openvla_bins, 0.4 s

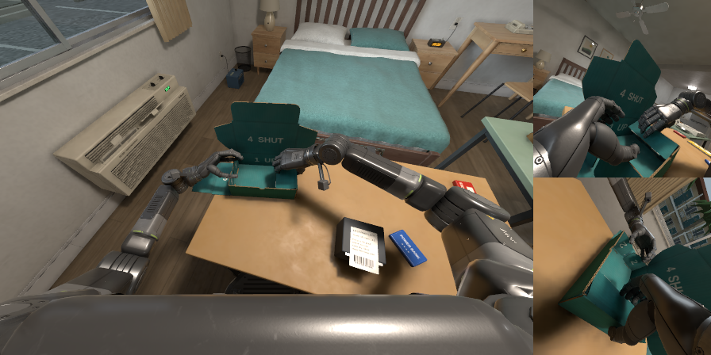R 84 -22 685, 0 29 96, -99 -13 3, 59, tips 14 11 124, 21 84 125, 4 84 125, -12 84 122, -27 86 109. L -111 -37 659, 96 25 12, -23 96 -17, 57, tips 22 -14 125, 21 -85 125, 4 -86 125, -12 -87 121, -22 -87 109. Base. Head 0 54. Camera 1410, 0 -57 -82

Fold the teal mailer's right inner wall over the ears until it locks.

134 136 139 167 146 98 0 130 147 120 128 109 123 128 114 126 128 121 128 128 121 128 129 128 128 128 128 128 166 128 128 128 128 128 128 128 128 128 128 128 128 128 128 128 128 128 128 128 128
